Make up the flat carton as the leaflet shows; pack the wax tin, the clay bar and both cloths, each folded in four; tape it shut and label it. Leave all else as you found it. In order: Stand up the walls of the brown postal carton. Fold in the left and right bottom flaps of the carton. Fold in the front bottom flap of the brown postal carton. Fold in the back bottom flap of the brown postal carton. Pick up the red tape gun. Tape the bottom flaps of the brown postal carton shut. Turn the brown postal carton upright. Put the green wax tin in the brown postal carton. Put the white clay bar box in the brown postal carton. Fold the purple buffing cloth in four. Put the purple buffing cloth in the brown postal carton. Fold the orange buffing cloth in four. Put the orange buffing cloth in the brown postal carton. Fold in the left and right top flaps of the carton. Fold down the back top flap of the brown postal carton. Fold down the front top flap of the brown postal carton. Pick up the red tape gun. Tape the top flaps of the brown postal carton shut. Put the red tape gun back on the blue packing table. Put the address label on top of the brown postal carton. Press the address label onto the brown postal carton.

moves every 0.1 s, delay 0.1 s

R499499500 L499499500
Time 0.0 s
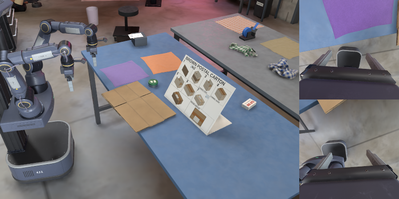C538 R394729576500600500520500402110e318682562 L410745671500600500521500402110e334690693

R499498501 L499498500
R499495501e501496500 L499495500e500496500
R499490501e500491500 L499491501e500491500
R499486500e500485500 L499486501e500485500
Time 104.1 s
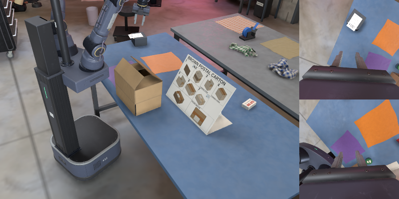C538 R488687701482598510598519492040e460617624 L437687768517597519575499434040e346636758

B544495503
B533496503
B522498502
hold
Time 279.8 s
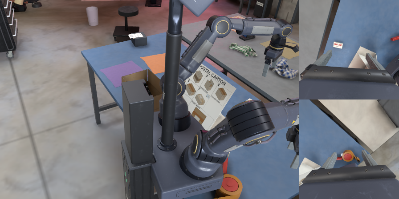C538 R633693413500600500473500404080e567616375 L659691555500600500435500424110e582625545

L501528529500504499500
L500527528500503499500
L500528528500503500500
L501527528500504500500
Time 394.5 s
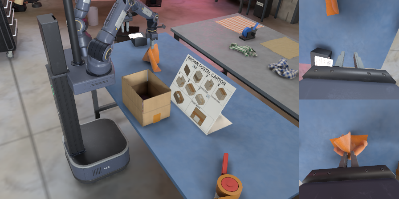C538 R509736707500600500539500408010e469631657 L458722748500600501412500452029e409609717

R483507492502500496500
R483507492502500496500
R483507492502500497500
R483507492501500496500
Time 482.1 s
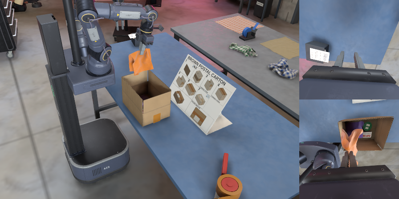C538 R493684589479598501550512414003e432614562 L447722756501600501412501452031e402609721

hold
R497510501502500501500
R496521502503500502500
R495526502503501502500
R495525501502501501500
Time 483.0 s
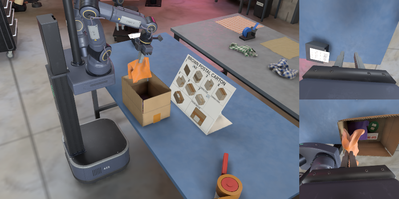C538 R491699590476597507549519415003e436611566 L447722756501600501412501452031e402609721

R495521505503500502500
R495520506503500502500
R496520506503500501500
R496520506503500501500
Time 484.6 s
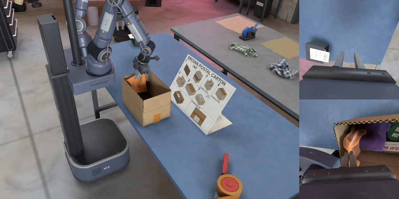C538 R485731599470594518547531418003e464608596 L447722756501600501412501452031e402609721

R499506499
hold
hold
R499499500
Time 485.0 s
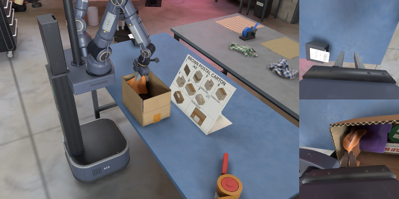C538 R485734599470594518548531418003e467610598 L447722756501600501412501452031e402609721

hold
R499500500
R499505500
R500509499
R503510494
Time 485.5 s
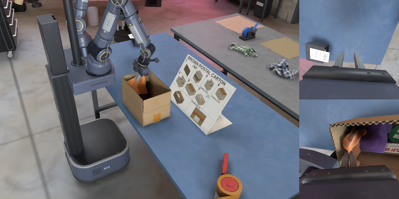C538 R485735599470594518547531417003e468610598 L447722756501600501412501452031e402609721

R505508489
R506506486
R507505486
R507505487
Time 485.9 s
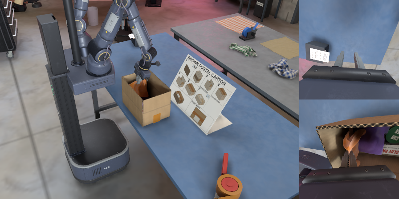C538 R487738596470594518548531418003e473613599 L447722756501600500412501452031e402609721

R506505488
R505504488
R506504488499500499500
R506504488
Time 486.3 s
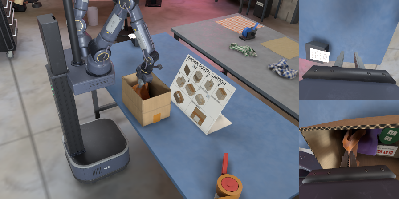C538 R490741591470594518548531418003e478615598 L447722756501600500412501452031e402609721

R506505487
R506506488499500500500
R506507489498500499500
R506507489
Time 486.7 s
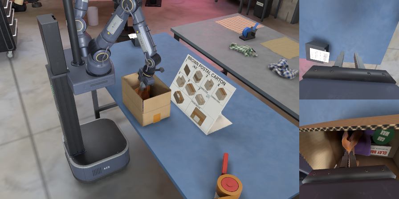C538 R493743586471594517548529417003e481618597 L447722756501600501412501452031e402609721

R505508488499500499500
R506508488499500499500
R505507490498500499500
R503504494499500499500
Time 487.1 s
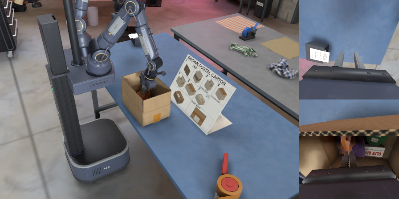C538 R496746581472595515548527417003e485621596 L447722756501600501412501452031e402609721

R500501498
hold
hold
R500503497
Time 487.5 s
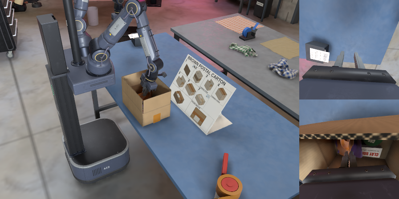C538 R497748579472595514548526416003e487622596 L447722756501600501412501452031e402609721

R502507494e509507502
R503509493499500500500
R504508493499500499500
R504508493
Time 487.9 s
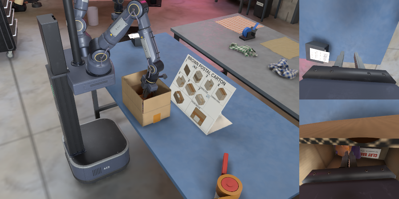C538 R498750578472595513548526416003e489625596 L447722756501600501412501452031e402609721

R503509493499500499500
R502510493
R503511494499500499500
R503511494499500499500
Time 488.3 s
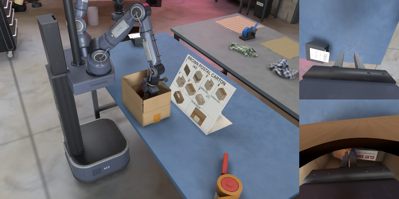C538 R499754575473596512548524416003e493628595 L447722756501600501412501452031e402609721

R502511494
R501506496
hold
hold
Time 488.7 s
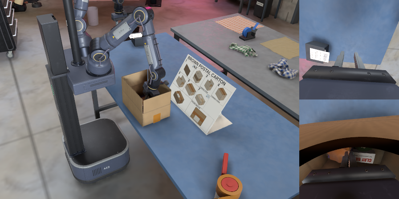C538 R500758573474596511549523416003e496632594 L447722756501600501412501452031e402609721

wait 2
R500499499500500500510
R500499499500500500519
R500500498
R500499498499500500521
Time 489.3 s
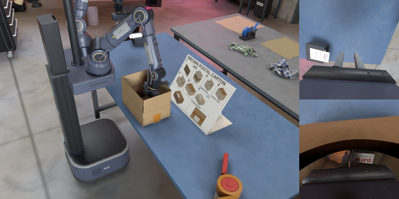C538 R501758572474596511549523416003e496632593 L447722756501600501412501452031e402609721

R501495497498500498500
R501492496496500497500
R502490494495500497500
R502488495495500497500
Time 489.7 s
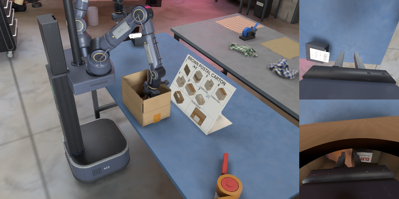C538 R502757571476597508549519415024e495630594 L447722756501600501412501452031e402609721

R501480497496501496500
R498473500497500496504
R498467502498500496500
R498467502498500497500
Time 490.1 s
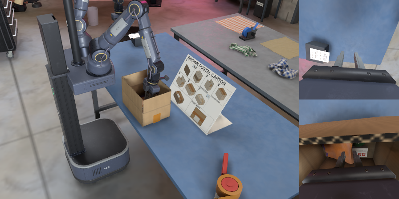C538 R502749570481598503549512414024e488623597 L448722756501600501412501452031e402609721

R499463502498501496500e465475506
R499460502498500496500
R499457502498500496500
R499459502497500497500
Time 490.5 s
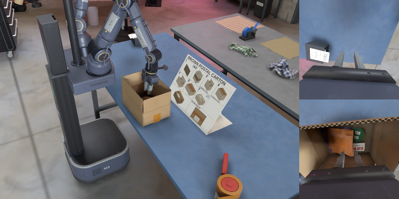C538 R502734571487599500550507413028e473612598 L447722756501600501412501452031e402609721

R500464502498500497500
R500471501498500498500e459492469
R499475501499500498500e456501445
R499481500499500498500e463509439
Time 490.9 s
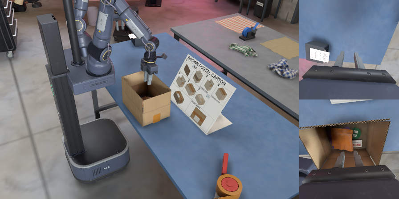C538 R502719572491600497550502413028e454606590 L447722756501600500412501452031e402609721

Re481509462
hold
hold
hold
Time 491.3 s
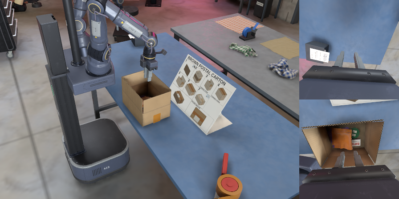C538 R502715572493600496550500413028e444609573 L447722756501600501412501452031e402609721

hold
hold
B492499500
R499499500 B478496501
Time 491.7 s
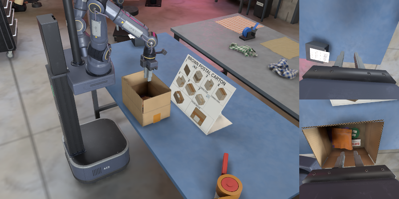C538 R502715572493600496550500413028e444609574 L447722756501600501412501452031e402609721

B462493501
B451491501
B446490501
B449491502
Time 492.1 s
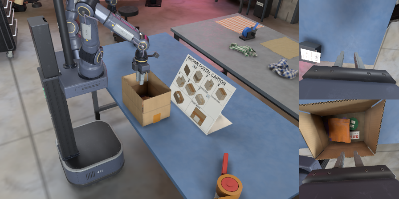C538 R489715561493600496550500413028e433609564 L434721746501600501413501451031e390609713

B457492501
B471495501
B488497500
B496495500
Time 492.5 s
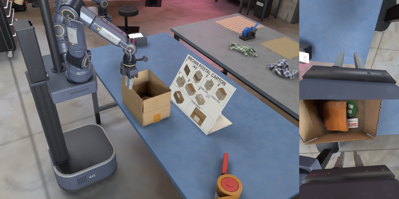C538 R477715551493600496550500414028e420609554 L421721736501600501413501451031e377609702

B498488500
B495479501
B493470501
B490462501
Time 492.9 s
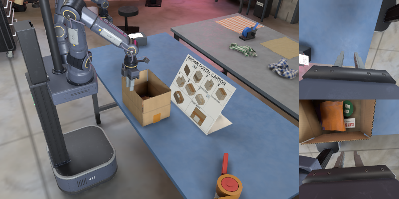C538 R479715547493600496551500414028e421609549 L423722731501600500413501451031e378609697

B489454502
B487449502
B486444502
B484437502
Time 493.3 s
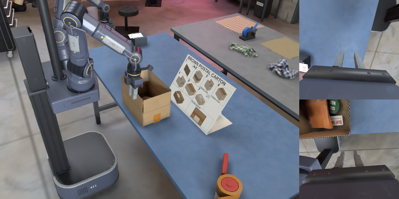C538 R485715528493600496551500414028e426609531 L428722711501600500413501451031e382609679

B484433502
L500499498 B483431502
B483430502
B482426502
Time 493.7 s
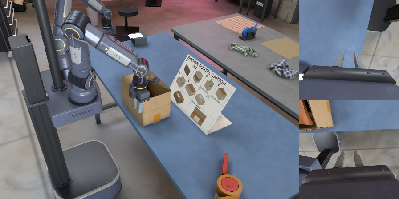C538 R493715501493600496551500414028e433609505 L435722684501600500413501450031e389609652

B482428502
B482429502
B483433502
B484436502
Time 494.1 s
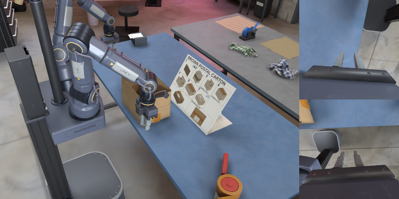C538 R501715472493600496552500415028e442609476 L442722655501600501414501450031e397609623

B485440502
B487446502
B488451502
B490459501
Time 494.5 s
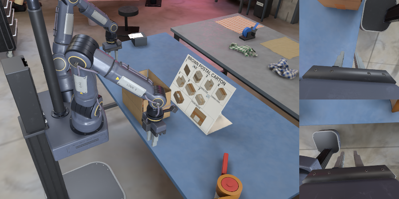C538 R509715448493600496552500415028e450609451 L449722631501600501414501449031e403609598

B491467501
B494475501
B496483500
hold
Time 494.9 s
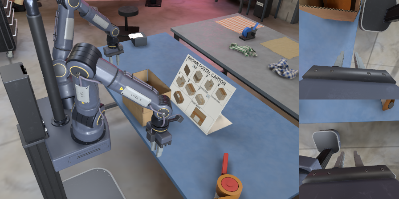C538 R513715436493600496553500415028e454609437 L452721619501600501414501449031e407609583

hold
hold
hold
hold
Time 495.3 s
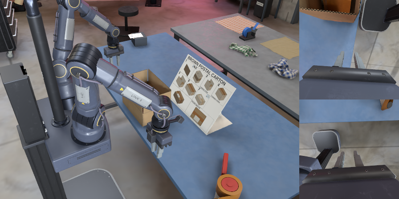C538 R513715435493600496553500415028e455609435 L452722618501600500414501449031e408609582

hold
hold
hold
R502499519501500500500 L502499500499493500496
R505499538502500501497e515491535 L506498499498486501500
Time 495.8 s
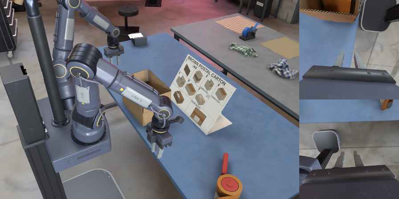C538 R513715435493600496553500415028e455609435 L452722618501600501414501449031e408609581

R507499549502500501500e518491543 L509498500497482502495
R507499549503501501500 L509498500497482502500
R507499548504500501500 L508497499498482501500
R507499548504500501495 L507497498498482501495
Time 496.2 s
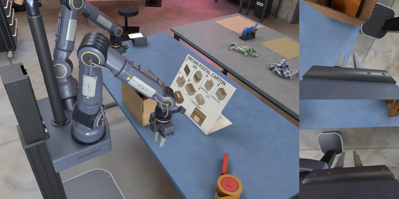C538 R516714452491600498552503415025e461606450 L456721618499600497428497431026e412610581

R507499548504500501500 L508497499497482501500
R507498549503501501497 L508498500497482501496
R507499547503501501500 L508498499497482501500
R506499546503500501500 L509497499498482501500
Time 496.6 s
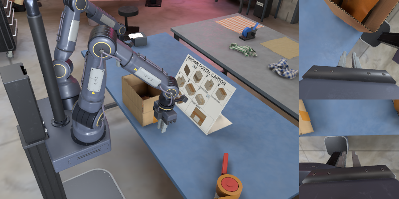C538 R519714473489599503552508415017e466605463 L459720617498600493448493415017e416611581

R505500546503500501500 L509497498498482501500
R505500544503500500495 L509498498498482501495
R504501542503500500500e507505526 L510499497497482501500
R502503541503500501500e506506526 L511500497497482502500
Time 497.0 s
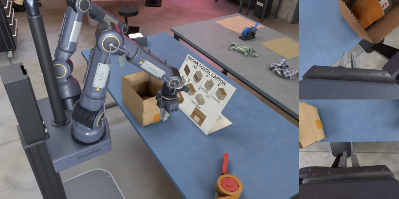C538 R522715492488599506551511415012e469607473 L463719617499599490472490405012e420612580

R500504538503501501500e506507524 L511501497497483501500
R499504537503501501496 L511501496497482501497
R499504536 L511501496498482501500e514505496
R499505535502500500500 L512501496498482501500e515505495
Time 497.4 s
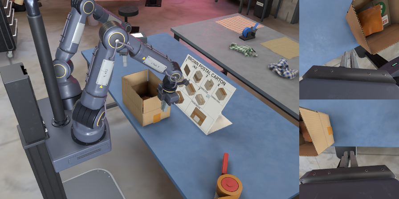C538 R523716508487599509551515415007e472609484 L468720616500599485498485401008e425614580

R499505536502500500500 L513501496497483501500
R499505535503500501500 L512501496497483501497
R498505535 L511501496498482501500
R498505535502500501497 L512501495498482501500
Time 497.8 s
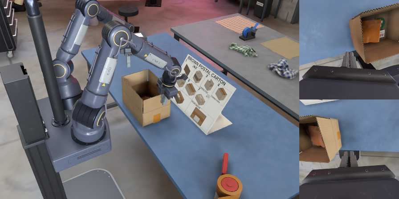C538 R523719523486598512550517415007e474613492 L474721615503598482523482404001e430616578

R498505535502500500500 L512501495497483501500
R499505533502501500500 L511501496497484501500
R499503521 L506500498499489501500
R499500507501500500500 L502499499
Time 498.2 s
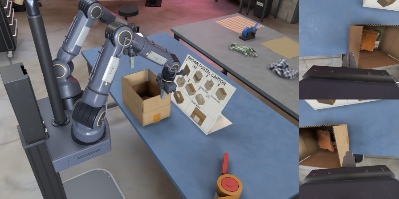C538 R522721538485598514550520416000e475617500 L479721613506598479546479414001e434618577

hold
hold
hold
hold
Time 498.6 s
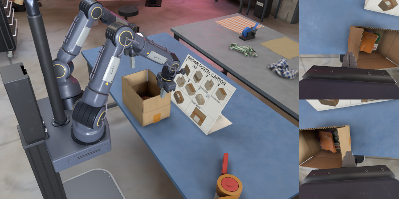C538 R522721540485598515550520416000e475617501 L480721613506598480550479416001e434618577

hold
hold
R500499498 L498500499
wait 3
R501507502504500502500 L504506500496500498500
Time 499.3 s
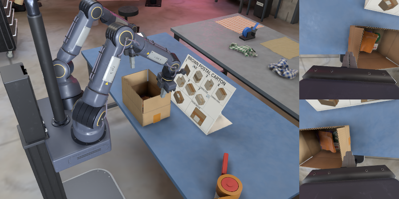C538 R522721540485598515550520416000e475617501 L479721613506598480550479416001e434618577

R503515505507501504500 L508513500493501496500
R505519506508501505500 L510518500492501495500
R504517507508501505500 L510516499492501495500
R499511507506501503500 L508510495495500497500
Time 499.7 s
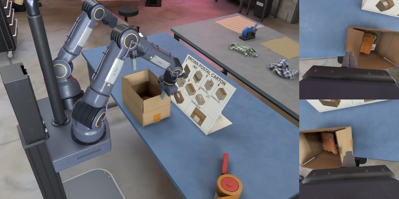C538 R524726542481596522548529417000e481620500 L482726613510595472548471417001e436621582

R495504509e502505506 L507504492
R492501509 L505501488
R492501510 L505501488
R493500510 L506500488
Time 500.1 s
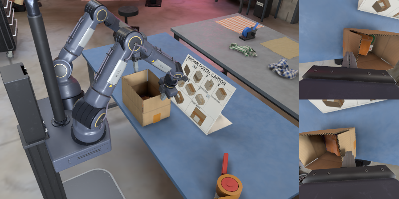C538 R523729546478594527547534419000e484622501 L486729610512594468547466419001e438624584

R493499512 L507499487e506501492
R492499513 L507499486e506500492
R491500513 L507500486e505501493
R491501513 L507501486e505501495
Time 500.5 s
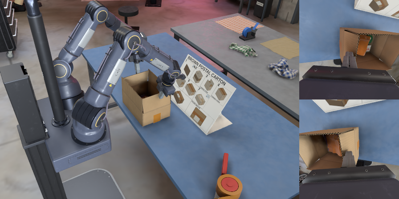C538 R520730550479594527546534418000e482623504 L488730606512594468547466419000e440623581

R491503514 L507503484e505502495
R491504514 L507504484e506503496
R491506514 L507506485e507504496
R491507512 L507507486
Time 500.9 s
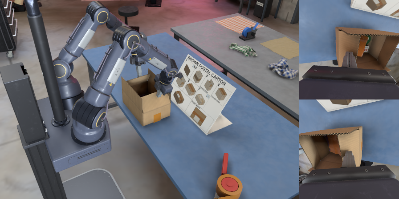C538 R517732555479594527547534418000e481624507 L491731601512594468547467418000e441624579

R491509512 L507509486
R492510511 L506510487
R493511510 L505511489
R494512508 L505512490
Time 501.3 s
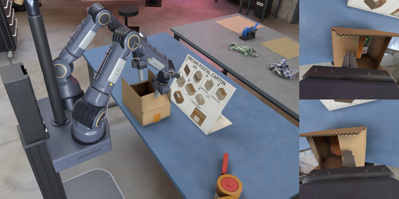C538 R515735560479594527546534418000e481626510 L494735596512594468547467419000e444625577

R494513507 L504513491
R495513506 L503513492
R496512504 L502512494
R497511503 L501511495
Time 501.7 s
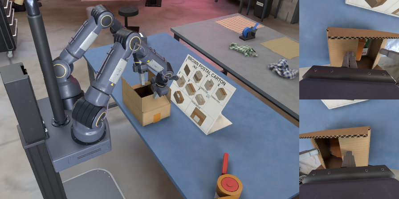C538 R513740563479594527546534418000e482629513 L495740593512594468547466419000e447628577

R498512502 L500512497
R498513501 L500513497499500500500
R499513500 L500513498
R499513499 L499513499
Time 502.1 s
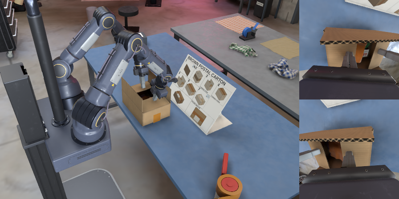C538 R512745564479594527547534418000e484632515 L496745592513594468547466419001e449630578

R500512498 L498512500
R500511497 L498512501
R501511497 L498511501
L498507501
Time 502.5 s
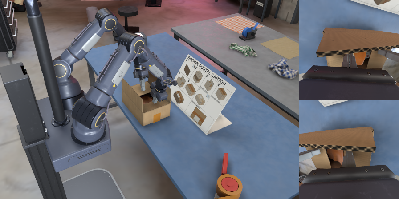C538 R513750563479594528547535419000e486634516 L496749593513594468547466419001e451633580

hold
hold
R500496497506499504500e511501491 L500496498
R501492495512499507500e523500477 L501492496500500500511
